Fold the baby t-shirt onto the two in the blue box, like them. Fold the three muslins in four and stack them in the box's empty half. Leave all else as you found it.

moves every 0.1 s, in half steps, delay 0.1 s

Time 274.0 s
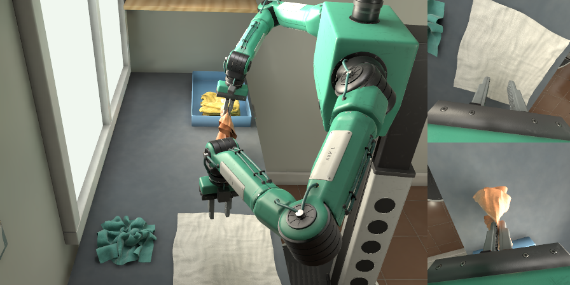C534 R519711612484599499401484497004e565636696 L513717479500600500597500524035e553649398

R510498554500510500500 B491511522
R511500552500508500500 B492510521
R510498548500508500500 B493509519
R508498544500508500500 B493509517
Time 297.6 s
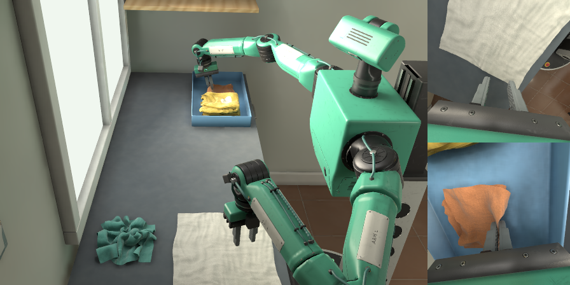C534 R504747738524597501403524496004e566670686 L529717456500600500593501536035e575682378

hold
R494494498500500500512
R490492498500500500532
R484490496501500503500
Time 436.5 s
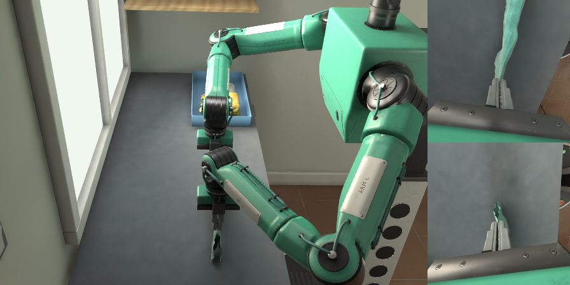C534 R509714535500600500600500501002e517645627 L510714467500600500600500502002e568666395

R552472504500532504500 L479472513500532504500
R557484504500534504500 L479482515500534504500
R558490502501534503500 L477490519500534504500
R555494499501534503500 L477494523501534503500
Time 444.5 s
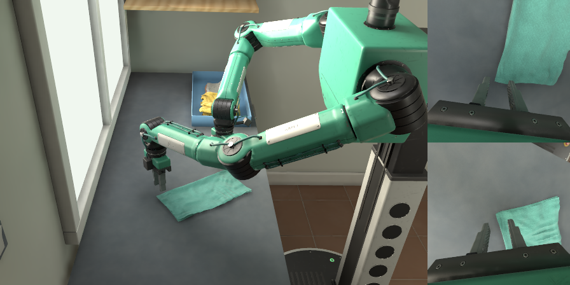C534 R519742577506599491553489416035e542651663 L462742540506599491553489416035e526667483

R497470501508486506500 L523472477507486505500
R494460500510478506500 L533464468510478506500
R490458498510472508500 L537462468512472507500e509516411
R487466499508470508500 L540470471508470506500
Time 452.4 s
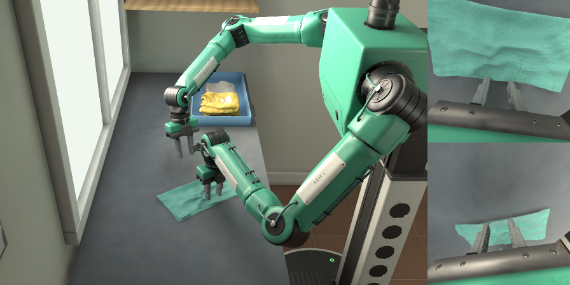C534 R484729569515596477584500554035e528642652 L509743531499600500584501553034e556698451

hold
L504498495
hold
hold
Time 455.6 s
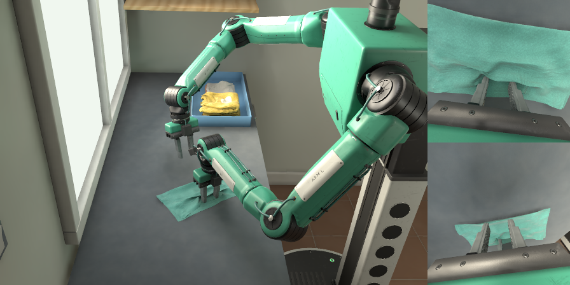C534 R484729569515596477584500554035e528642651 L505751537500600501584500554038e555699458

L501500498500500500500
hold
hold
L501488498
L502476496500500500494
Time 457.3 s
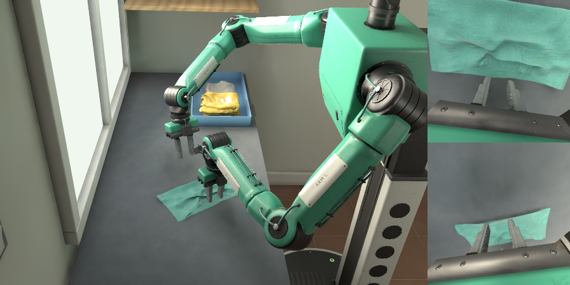C534 R484729569515596477584500554035e528642652 L509745530499600500584501554032e557699450

L502522505
L501520503500500500500
L502514501
L503506499
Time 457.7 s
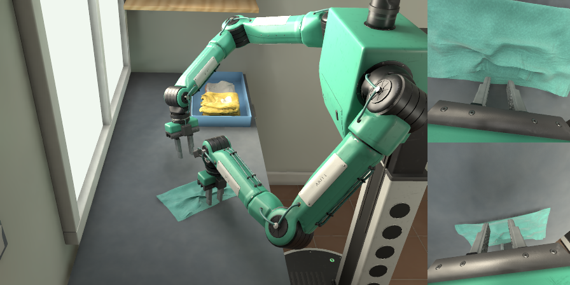C534 R484729569515596477584500554035e528642651 L509749531500600500584501554032e558700452

hold
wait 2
L501500498
L501502498
L503504499
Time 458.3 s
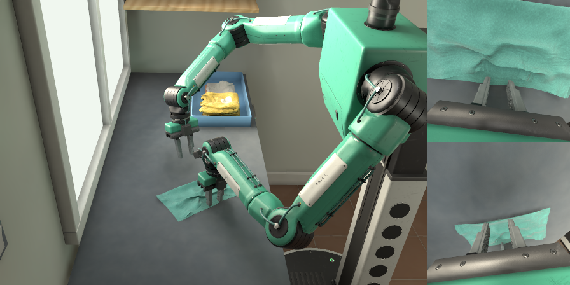C534 R484729569515596477584500554035e528642651 L509750531500600500584501554032e558700452

L502506501
L502506501
L501506498
hold
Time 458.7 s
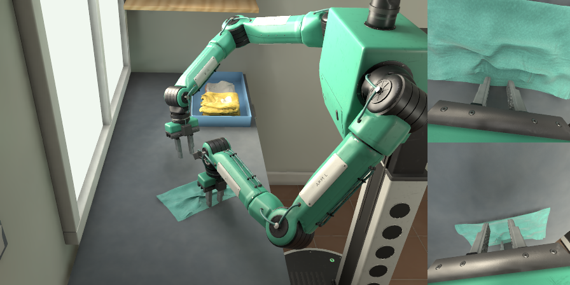C534 R484729569515596477584500554035e528642651 L509751531500600500584500554032e558700452

hold
L501504498
R501498498
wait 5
L503504499
L503504499500500500500
hold
L503506499
hold
hold
hold
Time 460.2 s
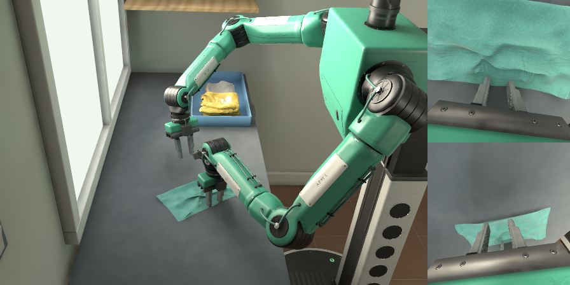C534 R484729569515596477584500554035e528642651 L509751531500600500584500554032e558700452

hold
hold
L503504499500500500496
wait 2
L501506498
L501506498500500500495
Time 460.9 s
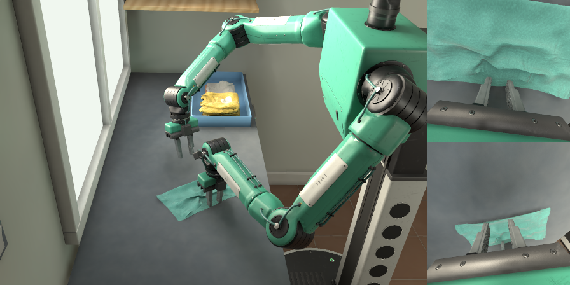C534 R484729569515596477584500554035e528642651 L509751531500600500584500554028e558700452

hold
hold
L503504499
L503504499500500500496
hold
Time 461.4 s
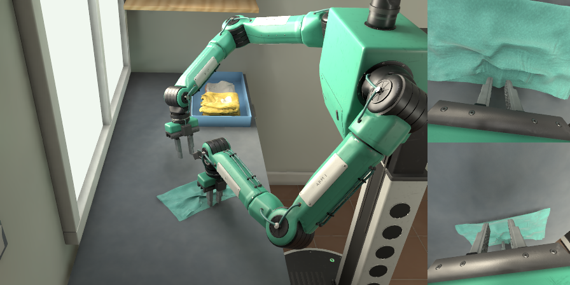C534 R484729569515596477584500554035e528642651 L509751532500600500584500554020e558700452

L503506499
hold
L503506499500500500495
hold
hold
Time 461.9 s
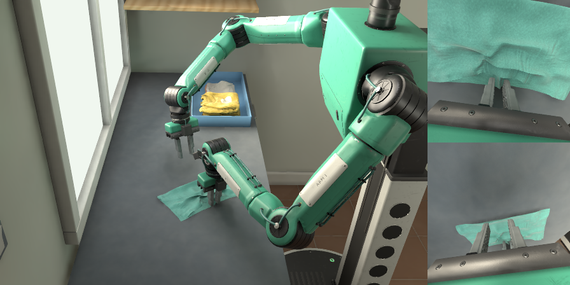C534 R484729569515596477584500554035e528642651 L509751532500600500584500554016e558700452

L503504497
L503504497498498499496
hold
L501506498500500500500
hold
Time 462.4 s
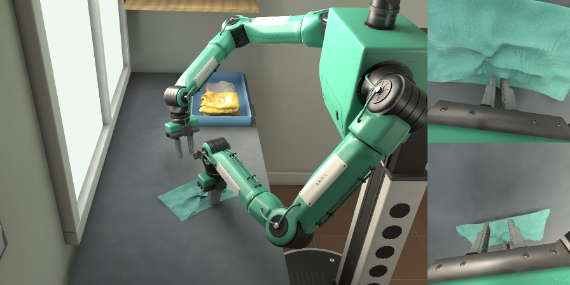C534 R484729569515596477584500554035e528642651 L509751532500600500584500554012e558700453

L501506498500500500497
L501506498500500500497
L503506497500500500497
L503504497
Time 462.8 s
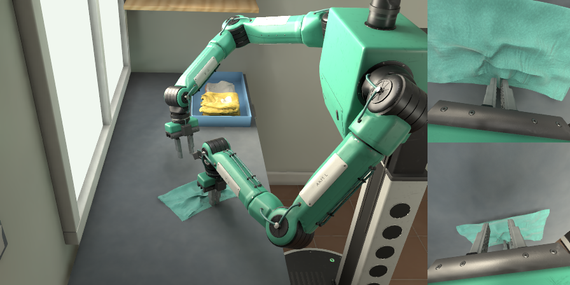C534 R484729569515596477584500554035e528642651 L509751532500600500584500554004e558700453

hold
L503506497
L503506497500500500495
hold
hold
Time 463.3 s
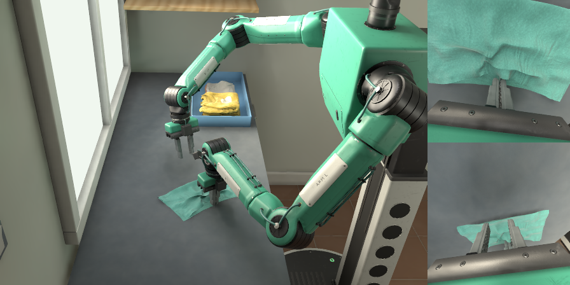C534 R484729569515596477584500554035e528642651 L509751532500600500584500554002e558700452

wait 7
R509504489502500501497 L503500497502500501500
R516510478504500502500 L503494497504500502500
R519514471506500502500 L502492496510500506500
R520514467505500504500 L501492498518500510500
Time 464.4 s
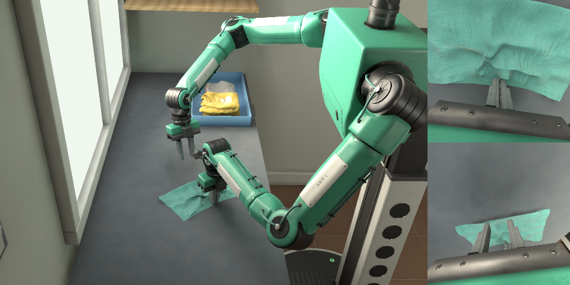C534 R485731567514596478584500554032e528642650 L509751532499600502584500554002e559700451

R519514469505500504500 L503494499522500514500
R516512476505500504500 L503496499522500514500
R514512482506500502500 L502496501522500514500
R513512484506500502500 L502498501522500514500
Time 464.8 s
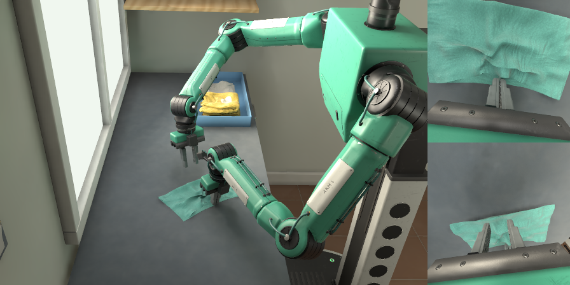C534 R489734561512598481584500554032e525644646 L509750531490598516584500554002e564702444

R511512485505500504500 L501498498522500514500
R511510485503500503500 L503498499522500514500
R511512485506500502500 L503498499522500516500
R511514485506500502500 L500498500522500516500
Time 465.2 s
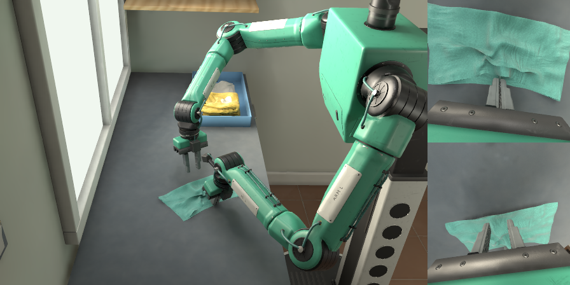C534 R491737558509598485584500554032e524645643 L509749531481593532585499553002e572703437

R511518485507500505500 L502498501522500514500
R513522484508500506500 L503498499521498513500
R514530482512500507500 L503498499514498508500
R512538481513500510500
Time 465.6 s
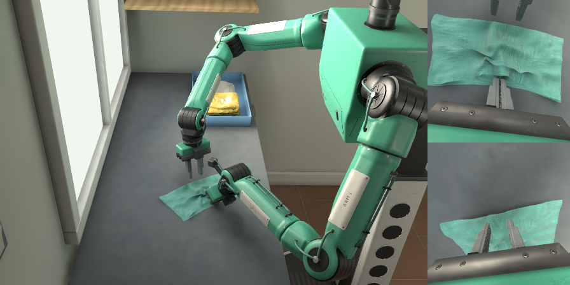C534 R493741555507599490584500554032e522647638 L509749531471584546584500554002e580704431

R511534485513500510500
R508526492510500508500
R503512497505500504500
hold
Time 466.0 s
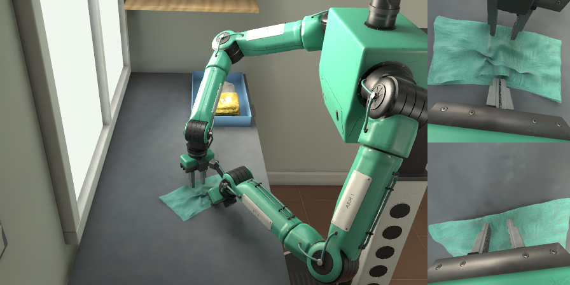C534 R495749551500600499584500553032e520650631 L509749531470582548584499554002e581704430

R502498501
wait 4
R501500503
hold
hold
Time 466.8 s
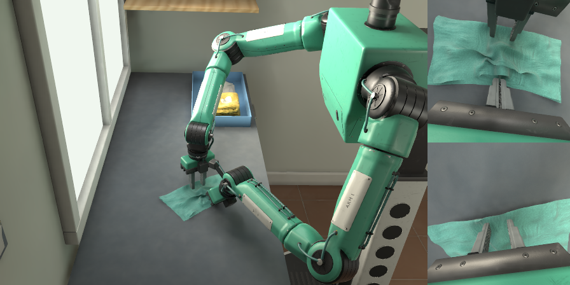C534 R495749552500600499585500553032e520651631 L509749531470583548584499554002e581704430

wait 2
R503500499
R503502499
R502504501
R502502501
R502502501
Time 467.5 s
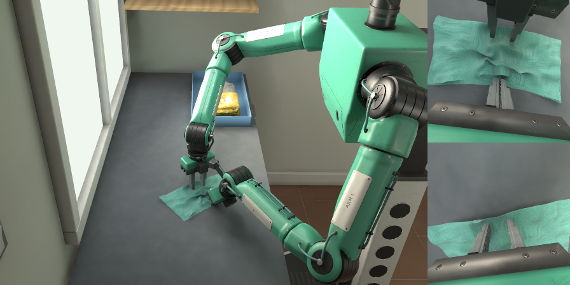C534 R495750552500600499585500553032e520651631 L509749531470583548584499554002e581704430

R503502499
R503502499
R501502503
R497504507
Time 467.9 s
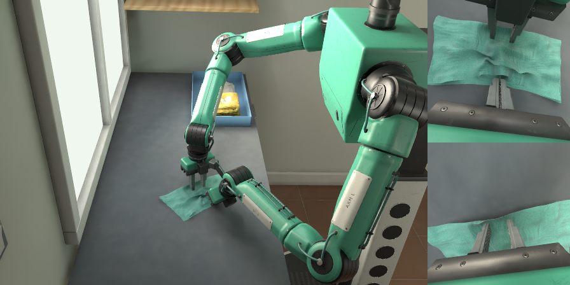C534 R495751552500600499585500553032e520652630 L509749531470583548584499554002e581704430

R495504511
R495504513502500501500
R494502515
R494502515
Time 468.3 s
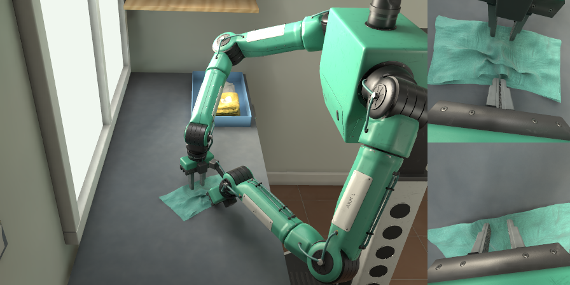C534 R494751553500600500584500554032e520652631 L509749531470583548584499554002e581704430

R495502511
hold
hold
hold
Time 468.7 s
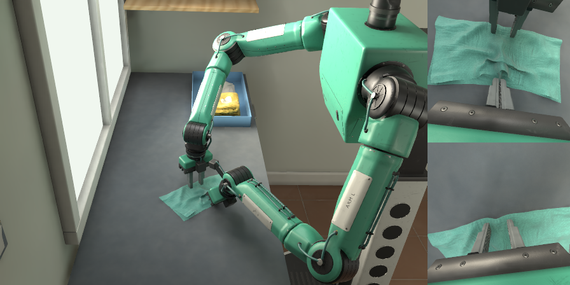C534 R493751554500600500584500554032e521651632 L509749531470583548584499554002e581704430

R500504504
hold
hold
R500506504
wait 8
R500506504500500500496
hold
R500506504
hold
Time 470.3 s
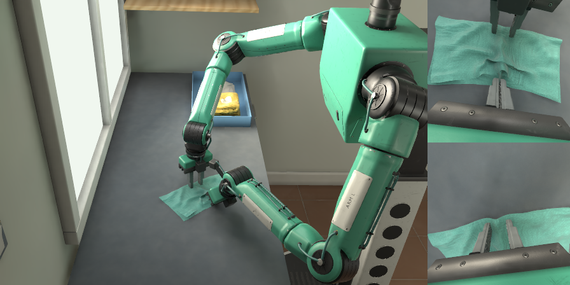C534 R493751554500600499584500554028e521651632 L509749531470583548584499554002e581704430

R500506504502500501495
hold
hold
hold
R500506504500500500496
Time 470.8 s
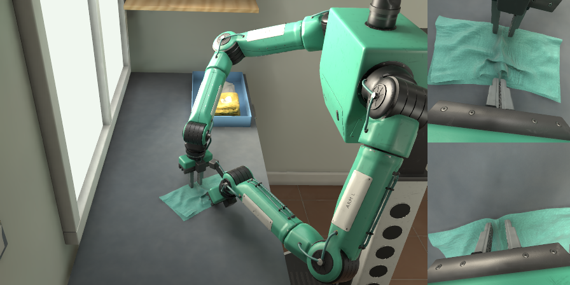C534 R493751555500600500584500554024e521651632 L509749531470583548584499554002e581704430

hold
hold
hold
R501506503502502501495
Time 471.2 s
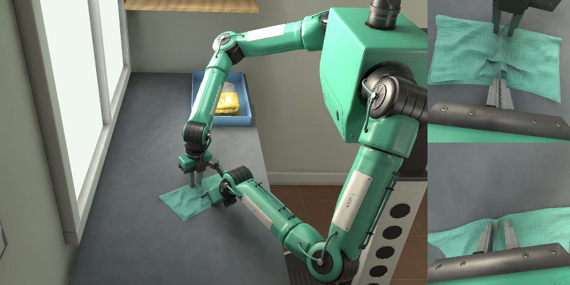C534 R493751555500600499584501554020e521651632 L509749531470583548584499554002e581704430

hold
hold
hold
R503506503500500500496
hold
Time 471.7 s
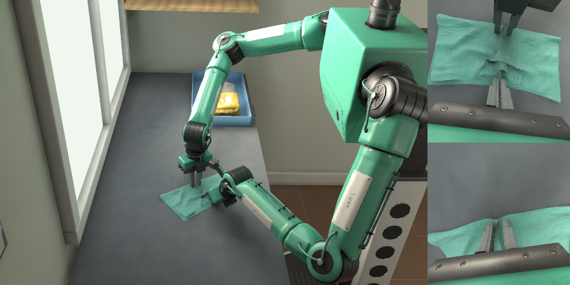C534 R493751555500600500585500553016e521651632 L509749531470583548584499554002e581704430

hold
hold
R501506503500500500496
hold
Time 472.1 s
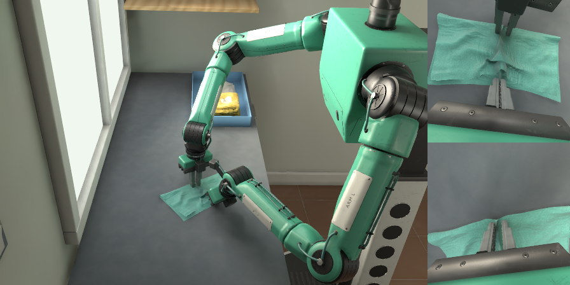C534 R493751555500600500585501553008e521651632 L509749531470583548584499554002e581704430

hold
hold
R501506503502500501497
hold
R504506502500500500503
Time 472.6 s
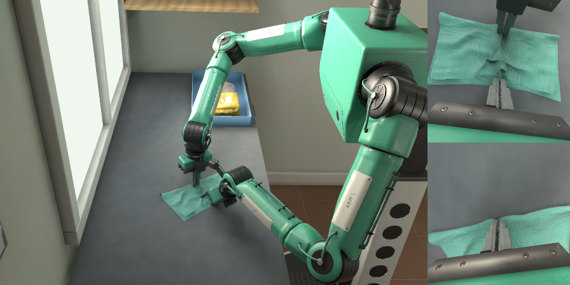C534 R493751555499600500585500553004e521651632 L509749531470583548584499554002e581704430

hold
R503506503500500500495
hold
hold
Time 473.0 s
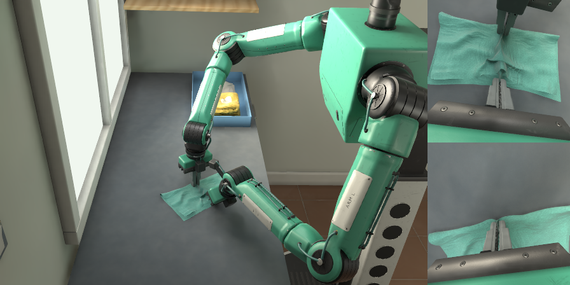C534 R493751555499600500585501553004e521651632 L509749531470583548584499554002e581704430

hold
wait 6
R503490503499496497500 L500488500494500498500
R503472503497494497500 L500476500488498493500
R500454500493494495500 L500462500480496490500
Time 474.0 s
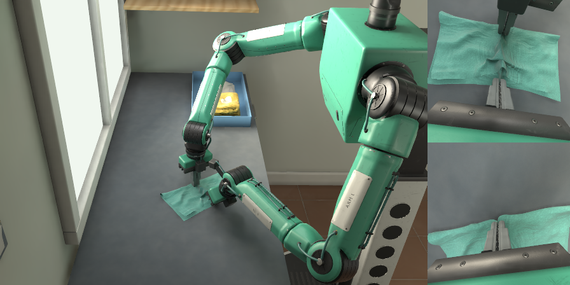C534 R493750555500600499584500554002e521651633 L509748531470583547584500554002e580704431

R502444501490496492500 L503452499476496486500
R502440501487500490500 L501444498472500484500
R502442501487502490500 L502444496473502482500
R501444503488502493500 L501442498478502484500
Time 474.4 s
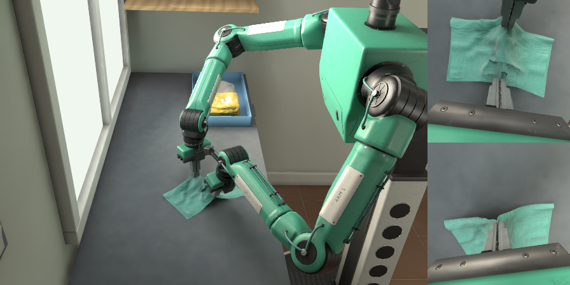C534 R493739555506600492583500556002e522646638 L509739531478593531583501556002e570702436

R503442503492502494500 L503442499485502489500
R506440502495504496500 L504440500490502494500
R507442503 L506440500495504496500
R509442504498502499500 L510442502496502498500
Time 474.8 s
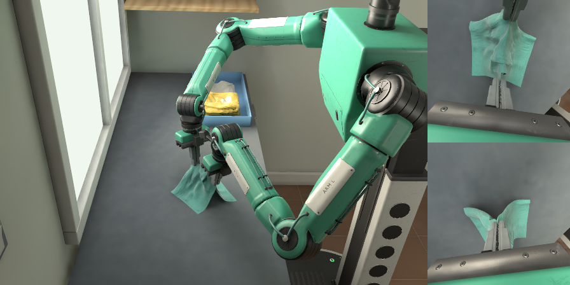C534 R493727556510598486584499555002e523641644 L509727531487597519584500554002e560698442

R514442508 L514444504496500500500
R521446511497502503500e512470529 L521446511495500502500
R530454517494502504500 L530454517497500503500e471482512
R538466522494500504500 L538466522496500505500e465476505
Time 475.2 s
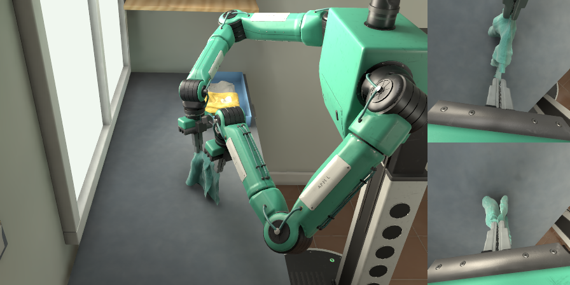C534 R496715558509598484585501553002e525635650 L512714532487598517584502553002e555696445

R544478525496500505500 L542478524495500507500e465474505
R548488526498500506500 L548488526496500505500e465472505
R547496528498500506500 L548496526498500504500e465470505
R540498523 L540498523498500504500e478482510
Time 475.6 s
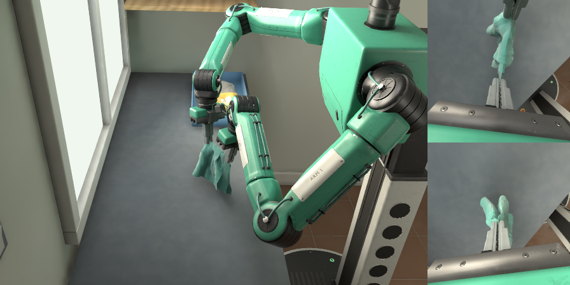C534 R505710563505598480584506553002e532632659 L521709538483598513584507554002e548690446

R530498517499500502500 L530500517e492498514
R517500507 L517498507
R506500500
L502498496
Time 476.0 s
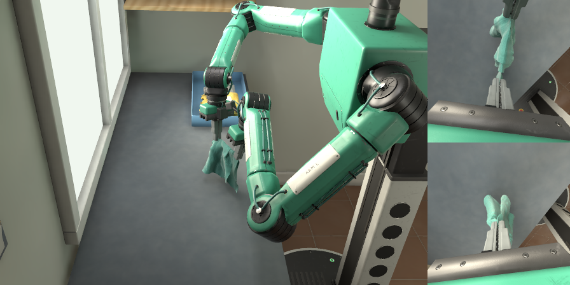C534 R511710567504598479584508553002e537632664 L527709542482598512584509553002e545689449

hold
hold
hold
hold
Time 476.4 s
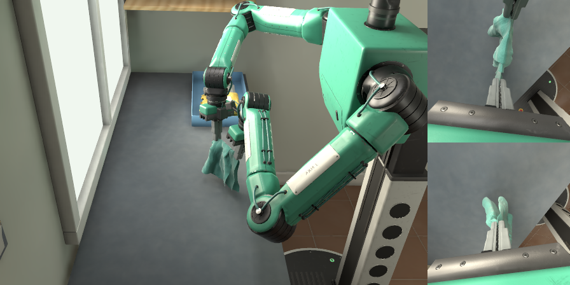C534 R511710567504598479584508553002e537632664 L527709542482598513584509554002e545689449

hold
hold
hold
hold
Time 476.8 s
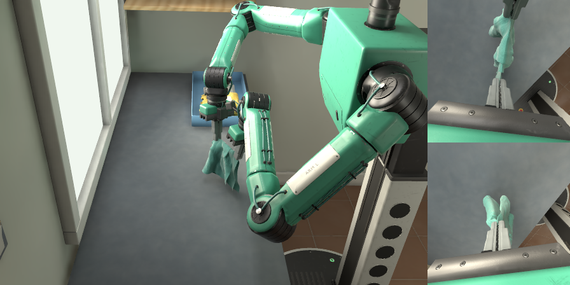C534 R511710567504598479584508553002e537632664 L527709542482598513584509553002e545689449

hold
hold
hold
hold
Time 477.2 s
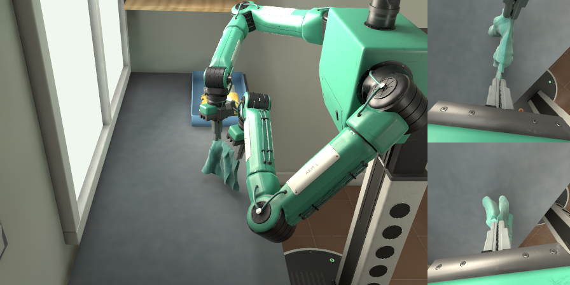C534 R511710567504598479584508553002e537632664 L527709542482598513584509554002e545689449

hold
R496508494499502502500 L496510494
R488518488 L487520490500498500500
R478524480 L476526484
